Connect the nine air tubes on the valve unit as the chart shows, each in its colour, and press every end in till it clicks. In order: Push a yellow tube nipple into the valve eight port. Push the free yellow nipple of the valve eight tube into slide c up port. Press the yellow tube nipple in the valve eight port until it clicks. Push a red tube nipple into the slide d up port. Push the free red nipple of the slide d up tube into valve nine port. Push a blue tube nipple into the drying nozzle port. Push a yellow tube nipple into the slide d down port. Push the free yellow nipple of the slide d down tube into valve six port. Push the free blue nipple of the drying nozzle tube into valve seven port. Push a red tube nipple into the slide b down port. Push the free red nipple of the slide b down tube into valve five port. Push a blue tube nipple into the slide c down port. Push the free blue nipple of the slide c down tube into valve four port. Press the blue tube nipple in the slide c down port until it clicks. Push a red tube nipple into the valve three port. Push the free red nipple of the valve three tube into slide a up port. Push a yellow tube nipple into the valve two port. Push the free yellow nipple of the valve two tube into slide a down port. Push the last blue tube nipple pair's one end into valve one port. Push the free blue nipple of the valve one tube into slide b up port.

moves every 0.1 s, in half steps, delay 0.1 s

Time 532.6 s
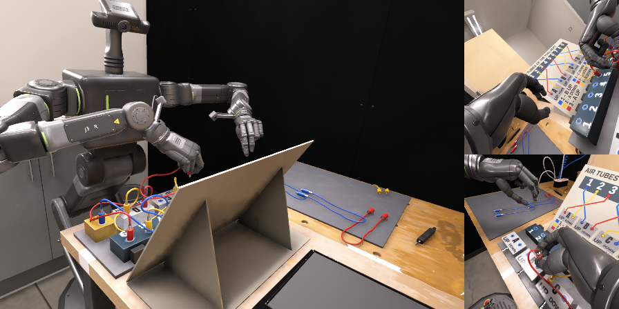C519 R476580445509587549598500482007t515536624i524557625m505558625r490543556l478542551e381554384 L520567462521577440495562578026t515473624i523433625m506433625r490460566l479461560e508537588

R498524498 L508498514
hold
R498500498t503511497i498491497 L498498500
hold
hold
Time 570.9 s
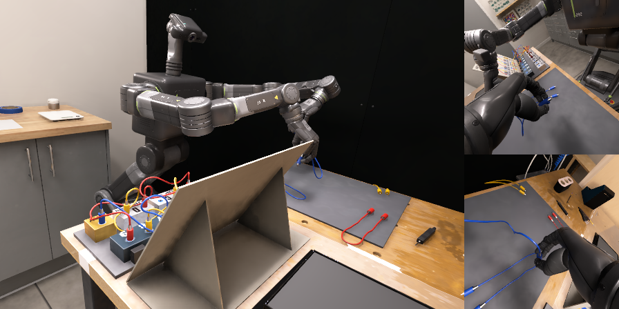C519 R568575479492599514590513459007t515535624i524556625m506557625r490542556l478541551e478540450 L570564531481598505579512561009t515467624i523442625m507442625r490457556l478458551e551534597

R520480478500504494500 L510564502494538488500
R516482480 L510566502494538488500
R514484482500502496500 L510568502494540488500e494518468
R514484486500502496500 L510570502492540488500
R514486488500502496500 L510574504492536488500
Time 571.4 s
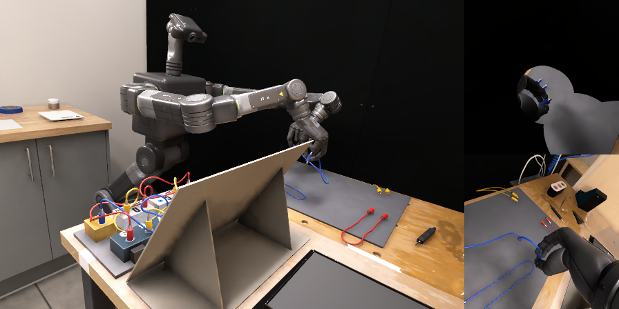C519 R573571474496599514590509457007t515535624i524556625m506557625r490542556l478541551e480538451 L574581532492600504595506530009t515467624i523442625m507442625r490457556l478458551e551540589

R512486488500502496500 L506580504494528490500
R510488488500502496500 L504578502496518492500
R508488490 L500566500498510496500
R506490490500502498500 L498550500t500492498m499503499
L498524500t500497500i500501500m500501500
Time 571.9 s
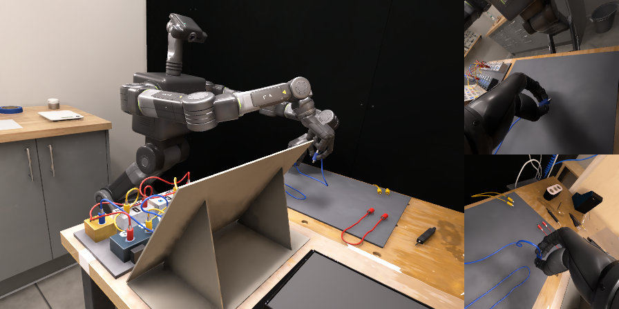C519 R577568471499599514589507455007t515535624i524556625m506557625r490542556l478541551e481537453 L576600532500600500600500508009t515467624i523442625m507442625r490457556l478458551e550548586

Lt500501500i500499500m500499500
L496494500t500501500i500499500
R498498500 L496488500t500502500i500498500m500498500
L498462500500498500500t500502500i500497500m500497500e502478500
L498438500500496500500e504466502
